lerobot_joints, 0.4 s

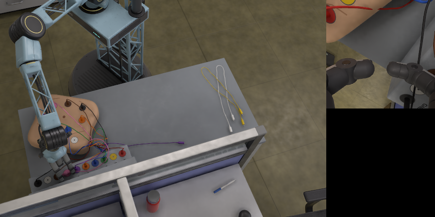R joints -12 68 54 68 -65 81 -18, 754 445 142, 10 -27 -96, 8 96 -26, 16, tips 0 -21 158, 30 125 156, 0 19 160, -30 125 157. Torso joints 543. Base. Camera 952 1186 1811, -39 -28 -88, -67 74 6
{"j1.pos": -12.4, "j2.pos": 67.7, "j3.pos": 53.9, "j4.pos": 67.5, "j5.pos": -65.1, "j6.pos": 81.3, "j7.pos": -17.6, "grip.pos": 11, "thumb_x.pos": 0.0, "thumb_y.pos": -20.9, "thumb_z.pos": 158.2, "index_x.pos": 30.3, "index_y.pos": 125.2, "index_z.pos": 156.4, "middle_x.pos": 0.0, "middle_y.pos": 18.7, "middle_z.pos": 160.2, "ring_x.pos": -30.3, "ring_y.pos": 125.0, "ring_z.pos": 156.8, "t1.pos": 543.4, "forward.pos": 0.0, "left.pos": 0.0, "turn_left.pos": 0.0}

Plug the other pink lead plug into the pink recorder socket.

{"j1.pos": -17.4, "j2.pos": 69.4, "j3.pos": 52.9, "j4.pos": 60.9, "j5.pos": -65.2, "j6.pos": 87.8, "j7.pos": -18.0, "grip.pos": 11, "thumb_x.pos": 0.0, "thumb_y.pos": -21.1, "thumb_z.pos": 158.1, "index_x.pos": 30.3, "index_y.pos": 125.3, "index_z.pos": 156.4, "middle_x.pos": 0.0, "middle_y.pos": 19.0, "middle_z.pos": 160.5, "ring_x.pos": -30.3, "ring_y.pos": 124.2, "ring_z.pos": 157.3, "t1.pos": 543.2, "forward.pos": 0.0, "left.pos": 0.0, "turn_left.pos": 0.0}
